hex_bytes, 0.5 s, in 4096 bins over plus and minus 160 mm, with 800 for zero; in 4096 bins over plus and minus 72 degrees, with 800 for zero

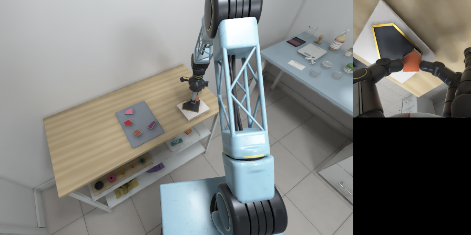R 120 822 749, 0 100 -1, 29 1 96, 30, tips 0 -29 158, 30 110 168, 0 24 160, -30 110 168. Camera 881, 0 81 58, 100 0 0

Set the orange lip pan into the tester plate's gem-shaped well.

7BF804855800800800E71800800800800800800800800800800800800
